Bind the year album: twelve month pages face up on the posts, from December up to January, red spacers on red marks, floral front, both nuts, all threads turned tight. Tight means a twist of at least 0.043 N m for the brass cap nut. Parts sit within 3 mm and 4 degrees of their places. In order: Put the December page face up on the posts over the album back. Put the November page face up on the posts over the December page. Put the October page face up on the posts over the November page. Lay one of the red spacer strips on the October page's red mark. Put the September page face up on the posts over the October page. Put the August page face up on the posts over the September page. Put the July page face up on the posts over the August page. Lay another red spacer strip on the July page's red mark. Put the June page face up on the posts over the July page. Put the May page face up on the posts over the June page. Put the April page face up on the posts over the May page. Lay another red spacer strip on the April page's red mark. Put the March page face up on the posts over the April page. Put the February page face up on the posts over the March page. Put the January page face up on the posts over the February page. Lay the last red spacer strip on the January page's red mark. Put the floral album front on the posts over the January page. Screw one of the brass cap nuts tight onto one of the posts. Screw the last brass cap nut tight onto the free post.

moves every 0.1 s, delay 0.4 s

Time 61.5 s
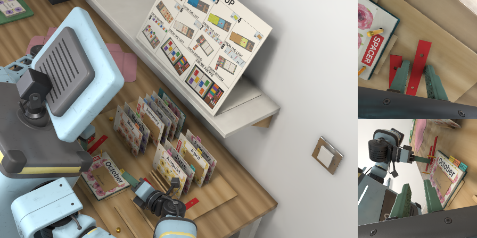C547 R495822485435516574550583525025e525788372 L451850532500600499420501559029e412809599

hold
hold
hold
hold
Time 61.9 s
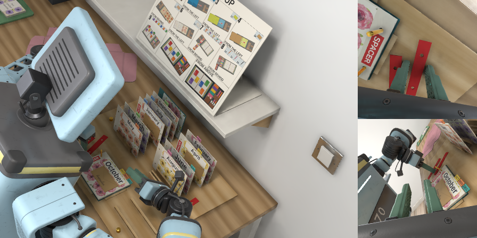C547 R498817485435512575558571540025e524788371 L451850532500600499420501560029e412809599

hold
L500501500500500500471
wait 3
L501499500
L501489500
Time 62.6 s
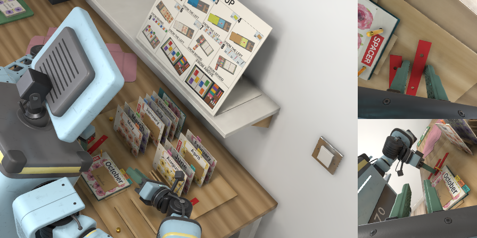C547 R498817485435511575558571540025e524788371 L451850533500600499420501560020e412809599

L502478498500503500500e510479502
L509474492500513500500e521472499
L516476486500522500500e529477493
L516482486500522500500e527484491
